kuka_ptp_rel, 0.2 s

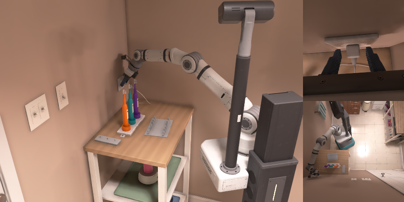R joints -38 53 48 15 50 -28, 680 545 175, 27 46 -85, 86 -50 0, 50. Torso joints 479. Base. Camera -1044 670 884, 89 -15 -44, -18 -98 -2

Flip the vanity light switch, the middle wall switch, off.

PTP_REL {A1 -0.47, A2 -2.79, A3 2.54, A4 -0.35, A5 0.14, A6 0.67}
GRIP(9.6)
